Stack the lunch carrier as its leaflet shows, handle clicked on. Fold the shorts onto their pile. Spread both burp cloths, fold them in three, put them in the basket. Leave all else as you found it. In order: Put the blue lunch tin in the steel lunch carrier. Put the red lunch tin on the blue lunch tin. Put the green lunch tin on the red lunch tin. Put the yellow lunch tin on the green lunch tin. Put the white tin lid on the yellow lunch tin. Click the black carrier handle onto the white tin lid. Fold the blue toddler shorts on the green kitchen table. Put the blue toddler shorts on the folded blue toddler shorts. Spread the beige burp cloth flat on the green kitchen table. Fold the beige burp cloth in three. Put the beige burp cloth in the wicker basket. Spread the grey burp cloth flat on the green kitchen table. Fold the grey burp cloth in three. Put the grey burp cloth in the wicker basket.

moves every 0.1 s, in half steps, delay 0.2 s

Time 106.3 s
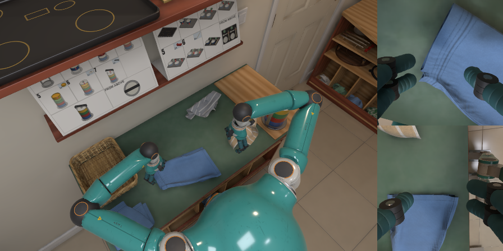C557 R546745384500600500554500416055t500463645i512535646m488536646e618696402 L456770356500600500562500578050t500534645i512467647m488467646e408710299

R513484513 L492498510500534500500
R511486512 L494498510500534502500
R506492507 L497498505500520500500
L498500502500506500500
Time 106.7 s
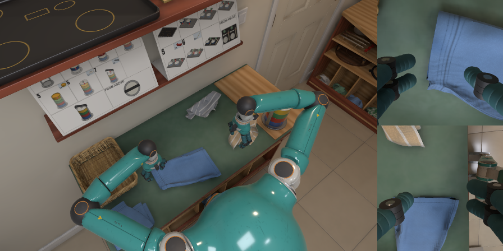C557 R549740388500600500554500416055t500463645i512535646m488536646e622695399 L454770358500600500580500559050t500534645i512467647m488467646e409709299

hold
L500500500
L500502500
L504516501502500498500
L507534503503500497500
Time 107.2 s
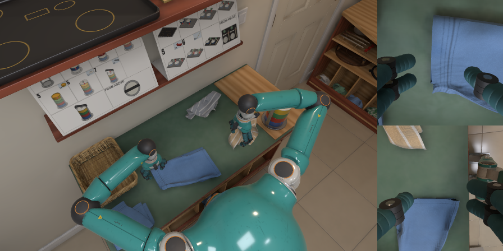C557 R549740388500600500554500416055t500463645i512535646m488536646e622695399 L454770359500600500584500554050t500534645i512467647m488467646e409709299

L507540503503500497500
L507536503501500496500
L504528501502500498500
L502522500
